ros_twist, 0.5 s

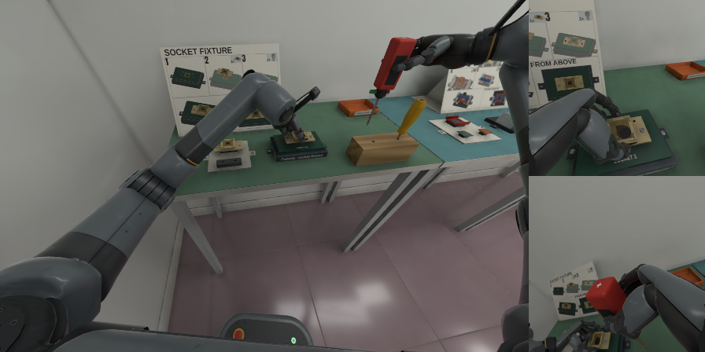R 662 -285 272, -8 90 -44, 100 7 -3, 36, tips 19 19 124, 26 71 125, 6 71 124, -15 71 121. L 651 -72 63, 14 -53 -84, -93 -35 7, 28, tips 16 -15 124, 26 -75 125, 6 -45 63, -14 -43 57. Base. Camera 131 5 401, 69 5 -73, 7 -100 0

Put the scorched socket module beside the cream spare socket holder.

right_twist: {linear: {x: 0.000, y: 0.000, z: 0.000}, angular: {x: 0.00, y: 0.00, z: 0.00}}
right_gripper: {position: 0.021}
right_thumb: {thumb_x: 0.000, thumb_y: 0.000, thumb_z: 0.000}
right_index: {index_x: 0.000, index_y: 0.000, index_z: 0.000}
right_middle: {middle_x: 0.000, middle_y: 0.000, middle_z: 0.000}
right_ring: {ring_x: 0.000, ring_y: 0.000, ring_z: 0.000}
left_twist: {linear: {x: -0.046, y: 0.093, z: 0.029}, angular: {x: -0.01, y: 0.00, z: 0.13}}
left_gripper: {position: 0.013}
left_thumb: {thumb_x: 0.000, thumb_y: 0.000, thumb_z: 0.000}
left_index: {index_x: 0.000, index_y: 0.000, index_z: 0.000}
left_middle: {middle_x: 0.000, middle_y: 0.000, middle_z: 0.000}
left_ring: {ring_x: 0.000, ring_y: 0.000, ring_z: 0.000}
cmd_vel: {linear: {x: 0.000, y: 0.000}, angular: {z: 0.000}}
